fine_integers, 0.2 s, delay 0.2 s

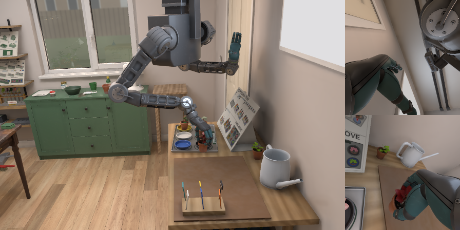R 249 -176 1020, 1 0 -100, 100 -9 1, 50, tips 15 15 124, 21 78 125, 4 80 125, -13 77 121. L 235 227 1481, 34 -84 42, -1 -45 -89, 96, tips 15 12 123, 21 -106 124, 4 -106 125, -13 -107 122. Base. Camera 893 -1374 1688, -54 77 -36, 83 56 -4
24945,-17633,101981,23143,21180,84,4951,1491,1464,12436,2087,7802,12539,413,8029,12527,-1277,7669,12132,23451,22667,148142,-4500,15383,-24945,9600,1508,1201,12308,2110,-10569,12422,399,-10623,12529,-1253,-10689,12155,0,0,0

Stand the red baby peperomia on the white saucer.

16571,-11264,102338,23199,21135,65,3510,1513,2820,12243,2112,7078,12508,407,7486,12439,-1258,7515,12094,23452,22660,148137,-4506,15382,-24944,9600,1503,1198,12309,2112,-10565,12424,399,-10619,12530,-1257,-10690,12154,14,-13,1
